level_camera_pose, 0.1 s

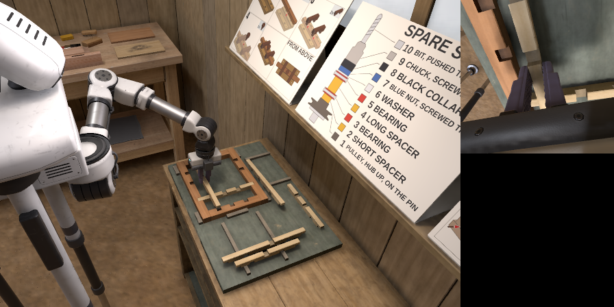R -99 916 980, -6 100 -2, 92 7 39, 16. Base. Camera 1770, 0 63 78, 100 0 0
R475729495494600498592507539016 B500500500

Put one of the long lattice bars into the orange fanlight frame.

R475730495493600498592507539000
